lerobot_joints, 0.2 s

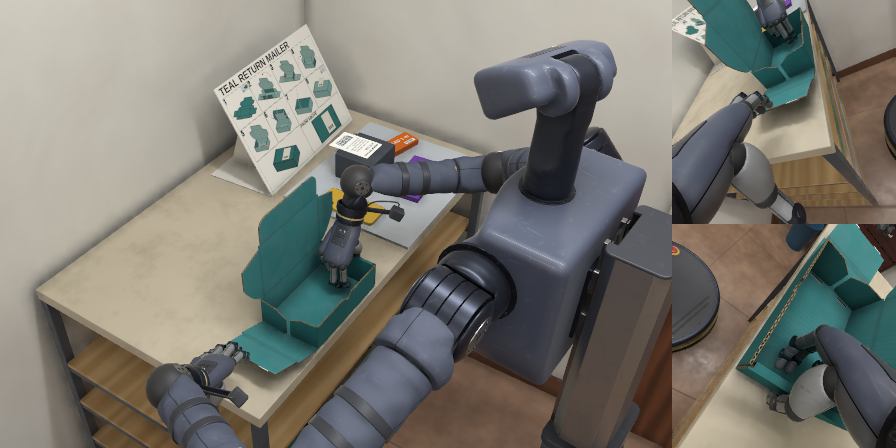R joints 45 30 -60 94 67 -80 -45, 470 -96 841, 3 -27 -96, -9 96 -27, 29, tips 15 23 125, 24 66 124, 6 68 124, -10 40 66, -22 39 59. L joints 9 69 -25 100 109 -57 -64, 421 325 873, -3 -14 -99, -39 91 -12, 96, tips 15 36 106, 21 -129 107, 4 -131 108, -12 -130 105, -30 -124 85. Torso joints 740. Base. Camera -254 873 1980, 48 -61 -64, -78 -62 0
{"right_j1.pos": 45.4, "right_j2.pos": 30.2, "right_j3.pos": -60.3, "right_j4.pos": 93.9, "right_j5.pos": 67.3, "right_j6.pos": -79.6, "right_j7.pos": -44.5, "right_grip.pos": 30, "right_thumb_x.pos": 15.2, "right_thumb_y.pos": 22.6, "right_thumb_z.pos": 124.6, "right_index_x.pos": 23.6, "right_index_y.pos": 65.7, "right_index_z.pos": 124.2, "right_middle_x.pos": 6.4, "right_middle_y.pos": 67.8, "right_middle_z.pos": 124.4, "right_ring_x.pos": -9.8, "right_ring_y.pos": 39.9, "right_ring_z.pos": 65.7, "right_little_x.pos": -21.6, "right_little_y.pos": 38.9, "right_little_z.pos": 59.5, "left_j1.pos": 8.8, "left_j2.pos": 69.3, "left_j3.pos": -25.3, "left_j4.pos": 99.7, "left_j5.pos": 108.8, "left_j6.pos": -57.1, "left_j7.pos": -63.7, "left_grip.pos": 100, "left_thumb_x.pos": 15.3, "left_thumb_y.pos": 36.2, "left_thumb_z.pos": 106.1, "left_index_x.pos": 21.0, "left_index_y.pos": -129.4, "left_index_z.pos": 106.9, "left_middle_x.pos": 4.2, "left_middle_y.pos": -130.6, "left_middle_z.pos": 108.3, "left_ring_x.pos": -12.4, "left_ring_y.pos": -130.5, "left_ring_z.pos": 104.8, "left_little_x.pos": -30.2, "left_little_y.pos": -123.9, "left_little_z.pos": 84.9, "t1.pos": 740.2, "forward.pos": 0.0, "left.pos": 0.0, "turn_left.pos": 0.0}

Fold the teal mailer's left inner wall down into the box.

{"right_j1.pos": 45.2, "right_j2.pos": 30.0, "right_j3.pos": -60.9, "right_j4.pos": 92.8, "right_j5.pos": 66.8, "right_j6.pos": -79.3, "right_j7.pos": -45.1, "right_grip.pos": 34, "right_thumb_x.pos": 15.2, "right_thumb_y.pos": 25.6, "right_thumb_z.pos": 123.6, "right_index_x.pos": 24.6, "right_index_y.pos": 74.6, "right_index_z.pos": 126.2, "right_middle_x.pos": 6.4, "right_middle_y.pos": 72.8, "right_middle_z.pos": 125.5, "right_ring_x.pos": -9.9, "right_ring_y.pos": 40.7, "right_ring_z.pos": 65.1, "right_little_x.pos": -21.5, "right_little_y.pos": 39.5, "right_little_z.pos": 59.6, "left_j1.pos": 11.2, "left_j2.pos": 65.7, "left_j3.pos": -29.5, "left_j4.pos": 97.0, "left_j5.pos": 99.5, "left_j6.pos": -59.1, "left_j7.pos": -69.1, "left_grip.pos": 100, "left_thumb_x.pos": 15.3, "left_thumb_y.pos": 36.1, "left_thumb_z.pos": 106.1, "left_index_x.pos": 20.9, "left_index_y.pos": -129.4, "left_index_z.pos": 106.9, "left_middle_x.pos": 4.2, "left_middle_y.pos": -130.3, "left_middle_z.pos": 107.6, "left_ring_x.pos": -12.4, "left_ring_y.pos": -130.6, "left_ring_z.pos": 104.7, "left_little_x.pos": -30.1, "left_little_y.pos": -124.6, "left_little_z.pos": 83.8, "t1.pos": 739.5, "forward.pos": 0.0, "left.pos": 0.0, "turn_left.pos": 0.0}
